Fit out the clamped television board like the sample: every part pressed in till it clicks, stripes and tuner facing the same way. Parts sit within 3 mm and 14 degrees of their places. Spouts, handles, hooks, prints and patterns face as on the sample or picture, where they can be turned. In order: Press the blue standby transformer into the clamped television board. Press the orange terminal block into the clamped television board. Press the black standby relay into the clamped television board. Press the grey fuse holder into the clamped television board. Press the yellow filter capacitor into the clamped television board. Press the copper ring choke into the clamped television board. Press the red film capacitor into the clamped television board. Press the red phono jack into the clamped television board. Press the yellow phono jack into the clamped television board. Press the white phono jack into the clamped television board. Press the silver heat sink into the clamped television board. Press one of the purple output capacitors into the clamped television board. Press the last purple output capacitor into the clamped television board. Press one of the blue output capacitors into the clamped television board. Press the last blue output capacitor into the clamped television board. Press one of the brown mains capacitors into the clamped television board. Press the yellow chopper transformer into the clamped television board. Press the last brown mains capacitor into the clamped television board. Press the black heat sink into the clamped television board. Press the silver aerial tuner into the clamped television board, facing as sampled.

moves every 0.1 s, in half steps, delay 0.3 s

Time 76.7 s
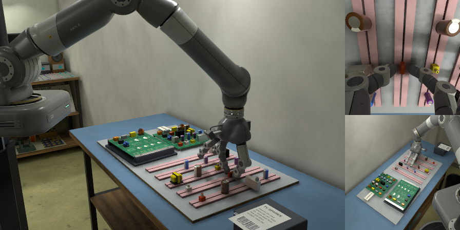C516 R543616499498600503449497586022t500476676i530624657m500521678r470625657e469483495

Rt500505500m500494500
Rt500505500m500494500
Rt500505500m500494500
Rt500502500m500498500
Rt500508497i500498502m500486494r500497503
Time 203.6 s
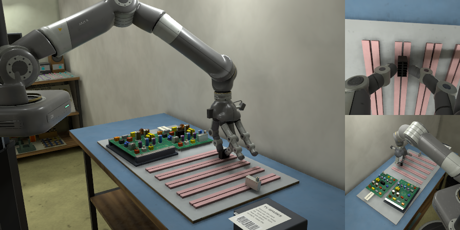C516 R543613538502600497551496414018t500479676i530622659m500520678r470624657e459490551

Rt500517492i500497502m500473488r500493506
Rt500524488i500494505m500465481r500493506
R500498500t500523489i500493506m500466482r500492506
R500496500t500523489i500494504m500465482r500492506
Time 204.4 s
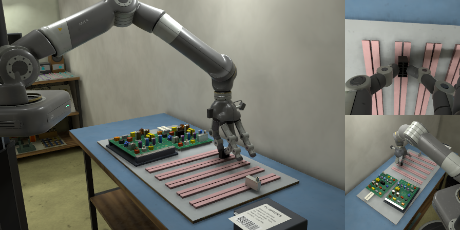C516 R543612538502600497551496414012t500482675i530611668m500518677r470613666e458489551

R456426515498498501500i500493504r500492504
R428446525i500494503
R407472532498498501500i500494503r500496502
R399488534498498501500i500496502r500495502e424448527
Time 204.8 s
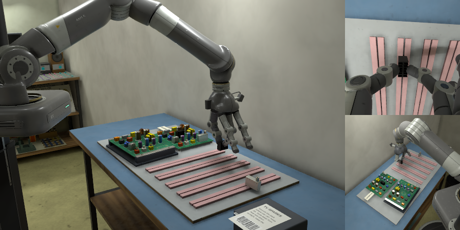C516 R539600540503600497551496414012t500482675i530603673m500518677r470604672e451479552

R398498534498498501500i500496501e428456525
R398502536498498501500e430460519
R398500535e429462515
R398500535498498501500
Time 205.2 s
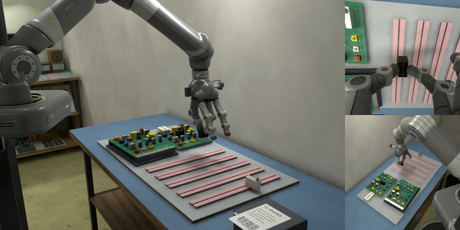C516 R519594546503600496552495415012t500482675i530597676m500518677r470597675e435467556

R398500535
R398502535499498502500
R399500534499498502500
R400500536498498501500
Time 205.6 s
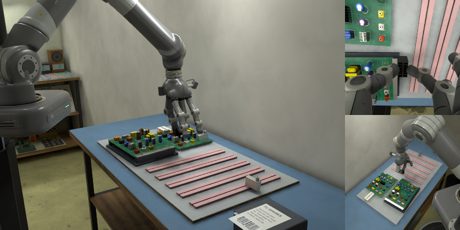C516 R496595554504600495554494416012t500482675i530594676m500518677r470595676e419458559

R406508534
R417520529500498500500
R441530520
R470530511
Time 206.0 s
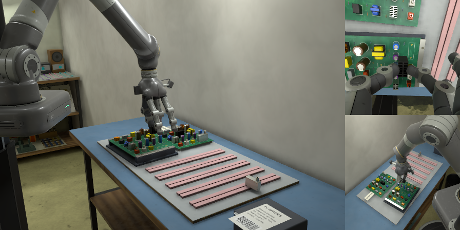C516 R474595562504600495555493417012t500482675i530594676m500518677r470595676e404452558

R488526503
R498518499
R500508500
hold
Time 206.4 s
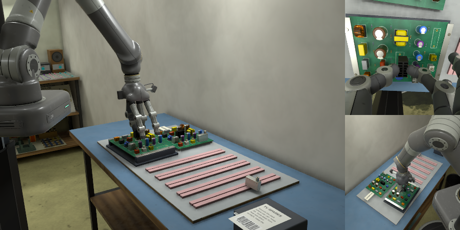C516 R463601566505600495555493417012t500482675i530594676m500518677r470595676e402453560

R500500500
hold
hold
R500506500
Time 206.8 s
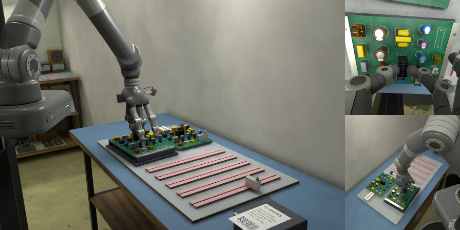C516 R463603566504600495555493417012t500482675i530594676m500518677r470595676e402454561

R500514500502500501500
R500514500
R498508501
R498506501
R500506500
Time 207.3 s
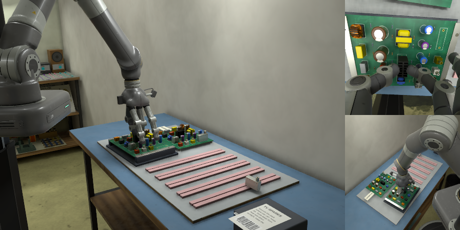C516 R463605566504600496555495417012t500482675i530594676m500518677r470595676e405455561

R502504499
hold
hold
R500508500
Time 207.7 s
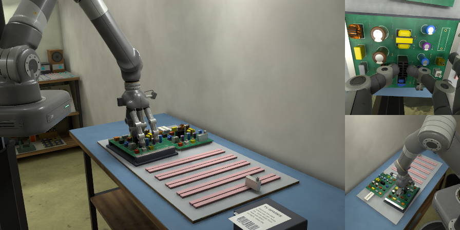C516 R463606566504600496555495417012t500482675i530594676m500518677r470595676e405455562

R498518499
R498522499
R499528498
R499530498
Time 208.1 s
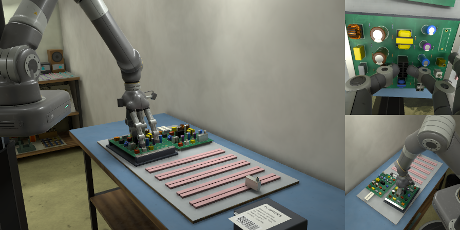C516 R463607566504600496555495417012t500483675i530594676m500518677r470595676e406456562

R499532498
hold
R499528496
R501514496
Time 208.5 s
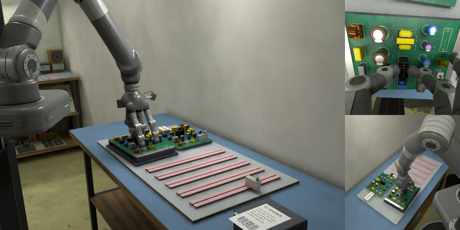C516 R463608566504600496555495417012t500484673i530594676m500519675r470595676e406456563

R501500498
R501500498
hold
hold
R499500498t500512496m500482493
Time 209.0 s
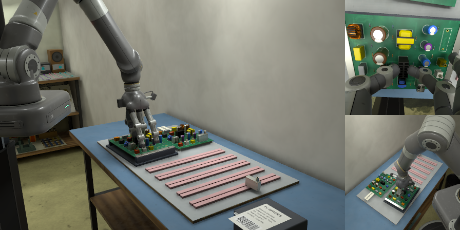C516 R463607566504600496555494417012t500483674i530594676m500518676r470595676e406456562

Rt500501500m500499500
Rt500499500m500501500
R499500498t500498500m500502500
R501500498t500499499
R501496498t500498499i500502499r500502499
R501484498
R507468494500504500500e480488489
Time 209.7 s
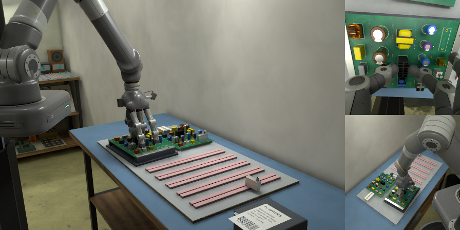C516 R463607566504600496555495417018t500480675i530594676m500520677r470595676e406456562

R528460475500512500500e492488486
R551460454501520502500t500498501i500512494m500501501r500513493e514492483
R569476438499528502500i500520489m500502501r500520488e537504491
R578492431499534502500t500497502i500517490r500520488e554518501
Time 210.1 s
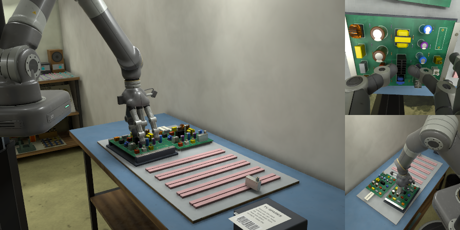C516 R464602565504600496553495416019t500478674i530596675m500520677r470596675e403453559

R579498429499538504500t500498501i500514490m500502500r500515489e564526504
R580500426501538504500i500511492r500509493e568530503
R578500427501538502500t500499500i500508493m500501500r500504496e568532499
R578500427501538502500r500503497
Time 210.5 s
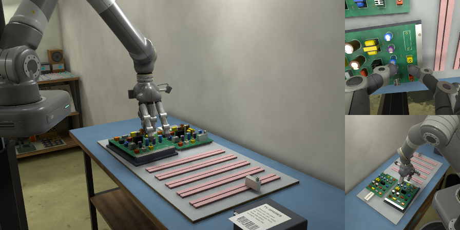C516 R479597551501600495533495406023t500476675i530614665m500522678r470618663e414456558

R580500426501536502500i500501499r500505496
R580500426501536502500i500505496
R578500427501538502500i500505496
R579500429501538502500r500504496
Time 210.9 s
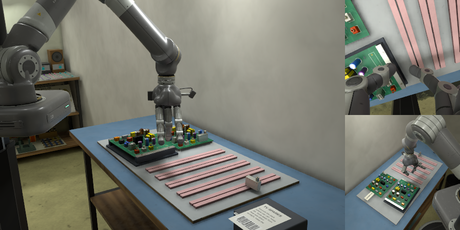C516 R497597535496600496504496400025t500475676i530620661m500523678r470619662e430464557

R579500429501536502500
R578500427502536501500i500501499r500503497
R578500425502538501500r500504496
R578500427502538501500
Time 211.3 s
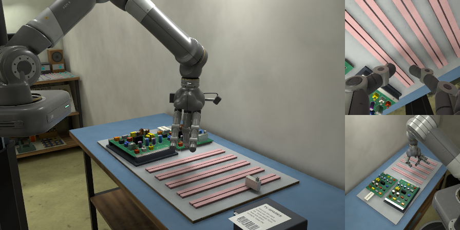C516 R515597519493600498475496403025t500475676i530624658m500523678r470622659e447474552

R578500427502538499500
R578500427502536499500
R578500427504536499500
R577504427504536499500
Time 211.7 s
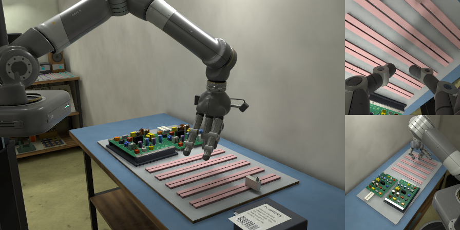C516 R532597503491600502449497414025t500475676i530623658m500523678r470622660e462486541

R569514436502530499500
R557526448502522499500
R537532468501512498500
R517530487501504498500
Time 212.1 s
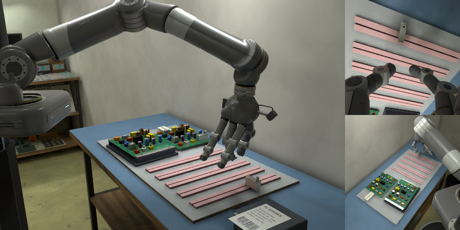C516 R549598487491599506427497431025t500475676i530623658m500523678r470622660e474500524

R504520501
R500512500
R500506500499500498500
hold
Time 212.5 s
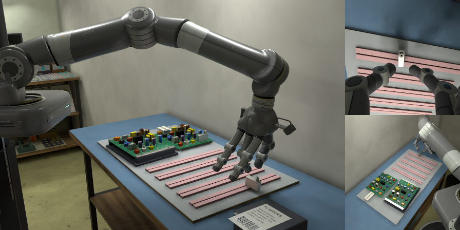C516 R556604481491599508422498437025t500475676i530623658m500523678r470622660e477507517

hold
hold
R500512500
R501524502498498499500
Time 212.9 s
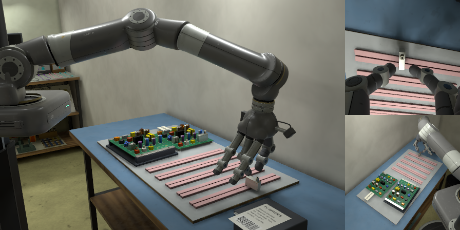C516 R556605481492599508422498437025t500475676i530623658m500523678r470622660e477507518

R501528502
R501526502e502518508
R500520500
R500514500
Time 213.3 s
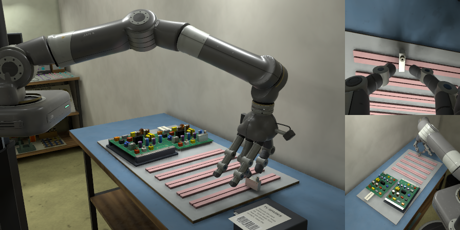C516 R556609481492599507423498437025t500475676i530623658m500523678r470622660e477509518

R500508500
R500504500
hold
hold
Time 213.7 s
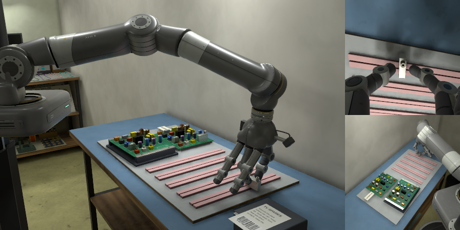C516 R556613481492599507423498437025t500475676i530623658m500523678r470622660e478512519

Rt500504500m500497500r500503497
Rm500496500
Rt500505500m500496500
Rt500504500m500496500
Rt500504500m500496500
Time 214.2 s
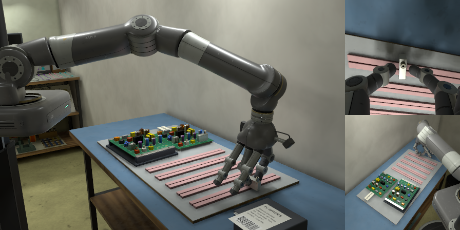C516 R556613481492599507423498437021t500477676i530623658m500521678r470621660e478512519

Rt500504500m500496500
Rt500504500m500496500
Rt500503499i500501499m500494498r500503497
Rt500512495i500498502m500481492r500500499
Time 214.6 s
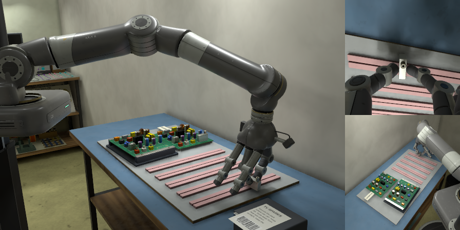C516 R556613481492599507423498437012t500482676i530623658m500517678r470621660e478512519

Rt500520490i500494505m500469483r500497503
Rt500523489i500491507m500466481r500494504
R500498500t500523489i500491507m500466481r500494504
R500492500i500494504r500493505
R498478501500498500500i500498502r500492505
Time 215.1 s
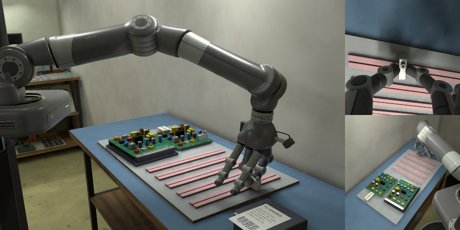C516 R556613481492599507423498437008t500484675i530616665m500515677r470616665e478512519

R495464504500496500500r500492505
R484444517500486500500i500501499r500493504
R470432534498474499500i500499501r500493504
R450446557498462499500i500496502r500494503
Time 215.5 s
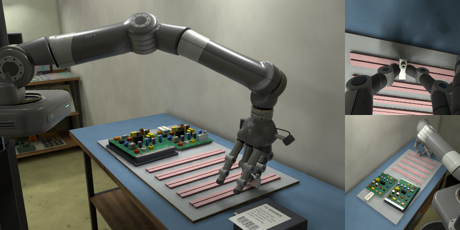C516 R555609481492600506424498436008t500484675i530608670m500515677r470606671e477509520

R432470574496456499500
R426490580496454499500i500498501r500496501
R426496580496454501500i500496502r500496501
R424500581496454501500e438450566
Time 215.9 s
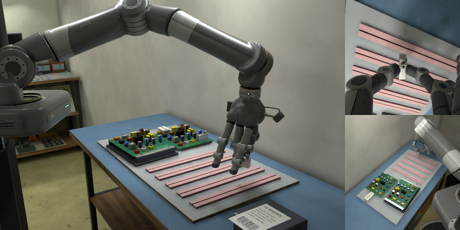C516 R545598492493600503443498418008t500484675i530605672m500515677r470599675e468492533

R424500581496456499500e435452561
R424500583498456499500i500496502r500499501e432450551
R426498580498454499500
R426500580498454499500
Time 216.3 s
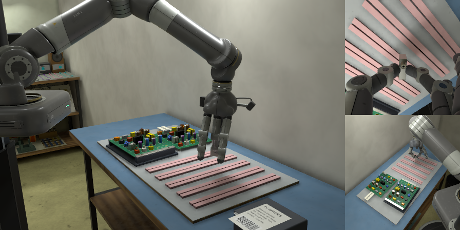C516 R529598510495600498474496403008t500484675i530601674m500515677r470595676e454480547

R426500580498456499500
R426500580498456499500i500498501
R426500580499456498500
R425500578499456498500
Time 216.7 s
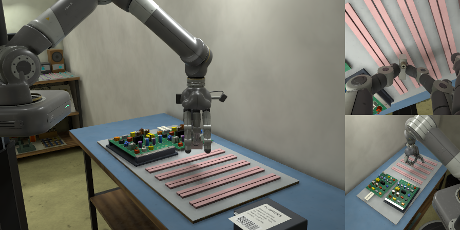C516 R512598528498600494509495401008t500484675i530598675m500515677r470595676e439469555

R425500577499456498500
R432506572499462498500
R442512563500470500500
R461520543500484500500
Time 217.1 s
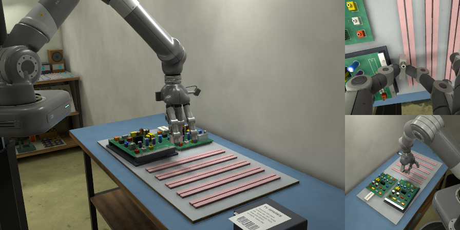C516 R496598546503600494542493409008t500484675i530597676m500515677r470594676e423460558

R479522521502494499500
R492518507
R501512502
hold
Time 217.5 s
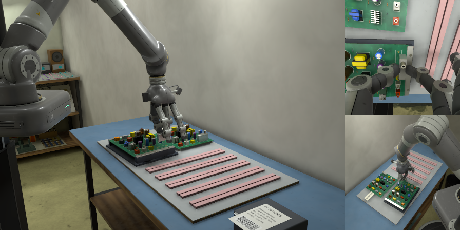C516 R487602555505600494555493417008t500484675i530597676m500515677r470594676e418459560

hold
hold
hold
hold
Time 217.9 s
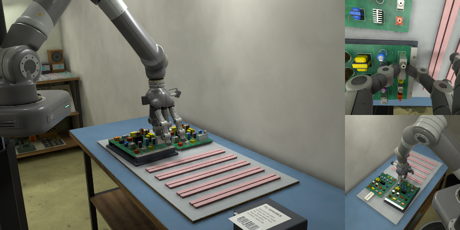C516 R487603556505600495555493417008t500484675i530597676m500515677r470594676e419459560

R499508498
R498514499502500501500
R500514500
R500510500
R500506500
R500506500
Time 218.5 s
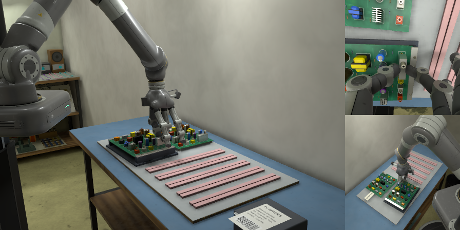C516 R486605556504600496555494417008t500484675i530597676m500515677r470594676e421460560

hold
hold
hold
R499508498
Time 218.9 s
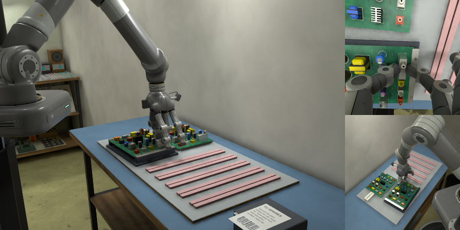C516 R487607556504600496555494417008t500484675i530597676m500515677r470594676e422461560

R498518499
R498524499
R498530499
R498532499
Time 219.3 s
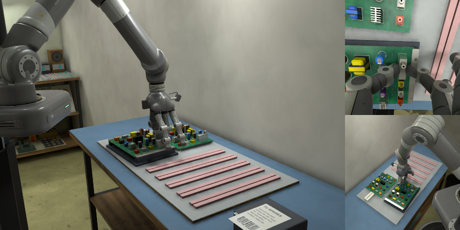C516 R487607556504600496555494416007t500484675i530597676m500515677r470594676e422461560

R499532498
R499532496
R499528496
R499516496
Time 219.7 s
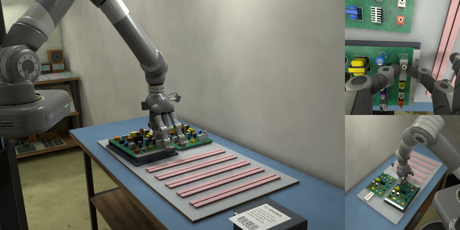C516 R486608556505600496555494416007t500486673i530597676m500516676r470594676e422462561

R501502498
R501500498
hold
hold
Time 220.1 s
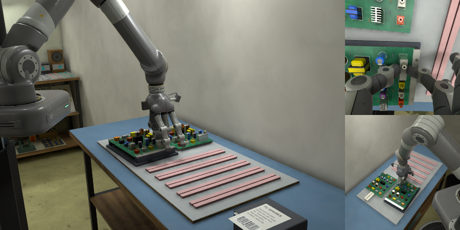C516 R486608556504600496555494417008t500485674i530597676m500515676r470594676e422461560

R499502498t500517493m500473488
R499500498t500506498m500491497
Rt500499500m500501500
R499500498t500498500m500502500
hold
R501496498
R501482498
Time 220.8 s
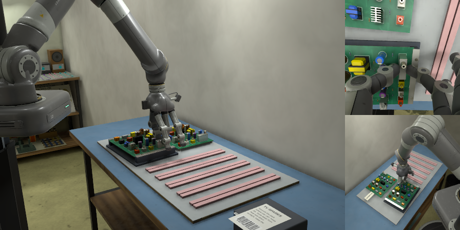C516 R486607556504600496555494417011t500483675i530597676m500517677r470594676e422461560

R500466500t500500499
R500438500e464472486
R500414500501498502500t500498500i500513493m500501500r500514493e453460474
R498398499503498503500t500497501i500520488m500502501r500517491e453454460
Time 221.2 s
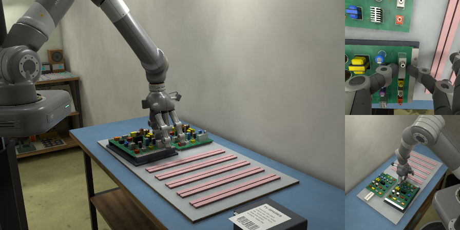C516 R487605556504600496555494417013t500481675i530597676m500517677r470594676e420459559

R495396497504500505500t500497501i500520487m500503501r500517490
R485404498504500505500t500497501i500514489r500515489
R475422499503500503500i500507494r500513490
R468456497501500504500i500505496r500510492
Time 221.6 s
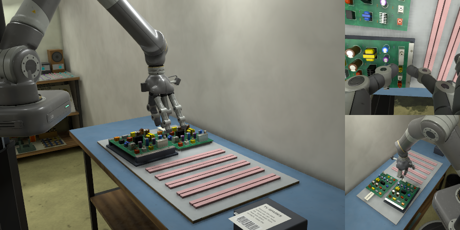C516 R486585555503600498555497417016t500480675i530612667m500519677r470608670e409449551

R470486496501500504500
R479500498i500505496
R487500500i500503497r500501499
R492500500
